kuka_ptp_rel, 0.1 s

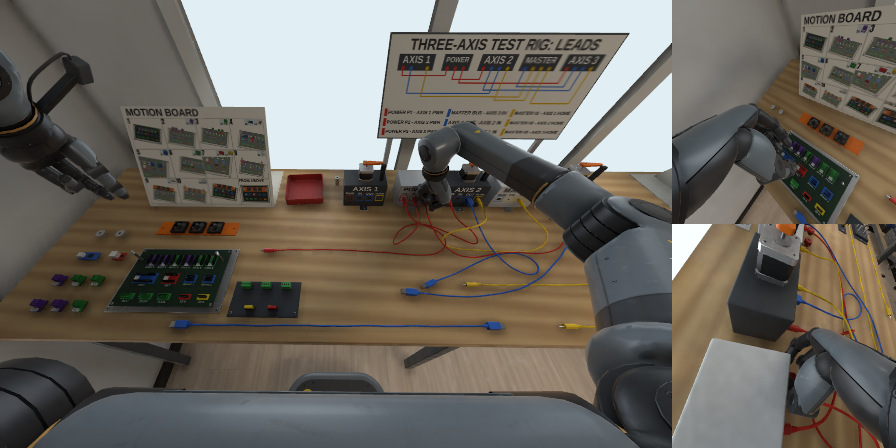R joints 60 54 -59 66 -115 92 -43, 636 -277 35, 23 31 -92, -34 -86 -37, 0, tips 12 37 106, 25 58 110, 6 45 64, -14 43 57. L joints 118 121 -102 117 -95 93 -98, 421 401 284, -2 -25 -97, -41 -88 23, 20, tips 16 -28 124, 25 -65 124, 6 -65 124, -13 -41 66. Torso joints 651. Base. Camera 126 1 559, 62 0 -78, 1 -100 0

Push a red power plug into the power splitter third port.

R: PTP_REL {A1 -0.04, A2 0.09, A3 0.01, A4 0.07, A5 0.03, A6 0.01, A7 -0.03}
R: GRIP(0.5)
R: SET_thumb({thumb_x -0.1, thumb_y -1.5, thumb_z 0.0})
R: SET_index({index_x 0.0, index_y 1.6, index_z -0.1})
L: PTP_REL {A1 -0.03, A2 -0.37, A3 -0.01, A4 -0.23, A5 0.07, A6 -0.05, A7 0.13}
